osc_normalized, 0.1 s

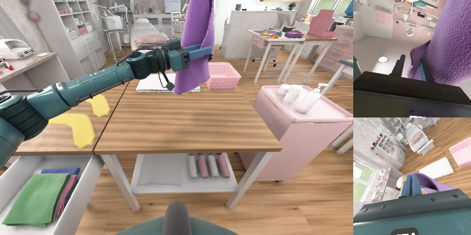R 618 -70 1383, 88 34 -34, 16 -87 -46, 3. L 589 -85 1162, 30 -94 15, 95 30 -2, 36. Base. Head 0 40. Camera 114 0 1281, 77 0 -64, 0 -100 0

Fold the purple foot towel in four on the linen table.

[0.000, 0.000, 0.000, 0.000, 0.000, 0.000, 0.99, 0.000, 0.000, 0.000, 0.000, 0.000, 0.000, 0.35, 0.000, 0.000, 0.000, 0.000, 0.000]
